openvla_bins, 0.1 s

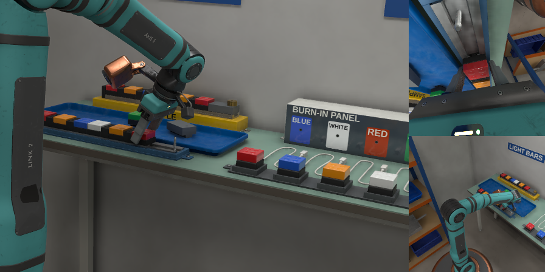R -153 -2 1565, -46 78 42, -45 21 -87, 54. Camera 453, 5 -96 -26

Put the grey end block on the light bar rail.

129 126 127 128 128 128 139
